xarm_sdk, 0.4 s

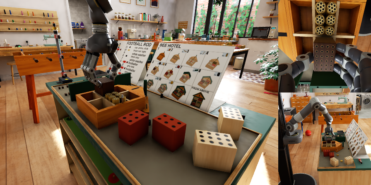R 510 190 139, -3 1 -100, -99 12 3, 48, tips 0 -37 176, 30 34 178, 0 34 178, -30 34 178. Camera 186 -328 309, 67 65 -36, 69 -72 0
arm.set_servo_cartesian([510.2, 189.7, 139.0, 178.4, 0.4, -96.7])
arm.set_gripper_position(270)
arm.move_thumb(0.0, -37.5, 175.7)
arm.move_index(30.3, 34.1, 177.7)
arm.move_middle(0.0, 34.2, 177.9)
arm.move_ring(-30.3, 34.3, 178.1)

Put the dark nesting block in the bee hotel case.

arm.set_servo_cartesian([510.4, 189.7, 108.4, 178.4, 0.4, -96.7])
arm.set_gripper_position(186)
arm.move_thumb(0.0, -29.2, 173.7)
arm.move_index(30.3, 30.1, 176.7)
arm.move_middle(0.0, 29.2, 176.9)
arm.move_ring(-30.3, 29.3, 177.1)
